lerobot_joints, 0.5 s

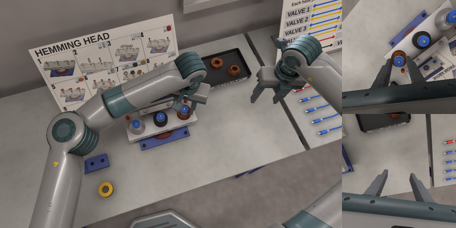R joints 114 72 -99 103 -80 102 -133, 519 -498 184, 0 0 -100, -27 -96 0, 66. L joints 96 -15 -81 65 92 -99 -128, 564 -229 148, 0 0 -100, 48 88 0, 42. Torso joints 642. Base. Camera 233 -95 959, 37 -9 -93, -24 -97 0
{"right_j1.pos": 114.4, "right_j2.pos": 72.5, "right_j3.pos": -98.9, "right_j4.pos": 103.2, "right_j5.pos": -79.5, "right_j6.pos": 102.2, "right_j7.pos": -133.0, "right_grip.pos": 51, "left_j1.pos": 96.1, "left_j2.pos": -15.2, "left_j3.pos": -81.1, "left_j4.pos": 64.8, "left_j5.pos": 92.0, "left_j6.pos": -99.0, "left_j7.pos": -128.1, "left_grip.pos": 33, "t1.pos": 641.9, "forward.pos": 0.0, "left.pos": 0.0, "turn_left.pos": 0.0}

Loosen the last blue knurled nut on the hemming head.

{"right_j1.pos": 114.4, "right_j2.pos": 72.5, "right_j3.pos": -98.9, "right_j4.pos": 103.2, "right_j5.pos": -79.5, "right_j6.pos": 102.2, "right_j7.pos": -133.0, "right_grip.pos": 51, "left_j1.pos": 96.0, "left_j2.pos": -15.2, "left_j3.pos": -81.1, "left_j4.pos": 64.8, "left_j5.pos": 92.1, "left_j6.pos": -99.1, "left_j7.pos": -128.0, "left_grip.pos": 15, "t1.pos": 641.9, "forward.pos": 0.0, "left.pos": -0.1, "turn_left.pos": 0.0}
